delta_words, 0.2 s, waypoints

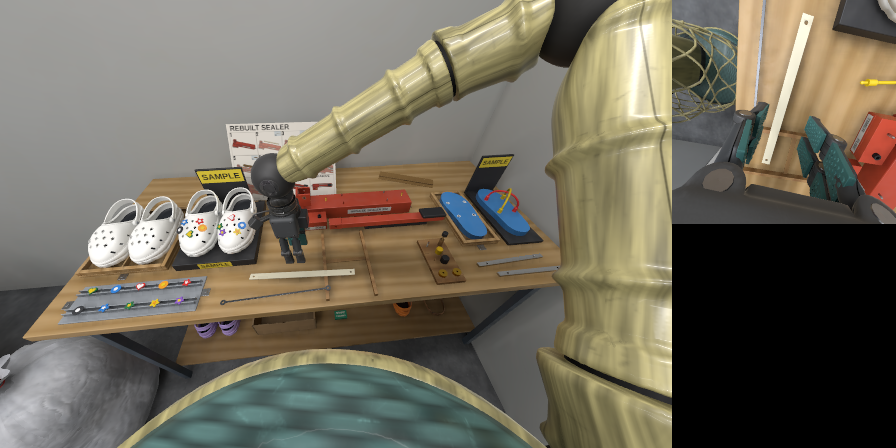R -108 478 380, 7 100 0, 0 0 100, 50. Base. Camera 609, 0 71 70, 100 0 0

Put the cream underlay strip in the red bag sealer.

R down 37 away 1 tipaway 0 close 13 B500500500
